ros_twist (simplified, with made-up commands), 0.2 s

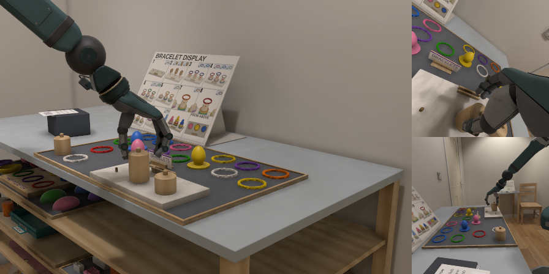R 484 159 885, 0 -1 -100, 94 33 0, 55, tips 15 8 124, 23 78 126, 7 78 125. Base. Camera 551 -781 1135, 7 97 -23, 100 -7 0

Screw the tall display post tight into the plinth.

twist: {linear: {x: -0.039, y: 0.054, z: 0.004}, angular: {x: 0.02, y: 0.02, z: 0.12}}
gripper: {position: 0.046}
thumb: {thumb_x: -0.002, thumb_y: 0.010, thumb_z: 0.001}
index: {index_x: 0.000, index_y: 0.000, index_z: 0.000}
middle: {middle_x: 0.000, middle_y: 0.000, middle_z: 0.000}
cmd_vel: {linear: {x: 0.000, y: 0.000}, angular: {z: 0.00}}
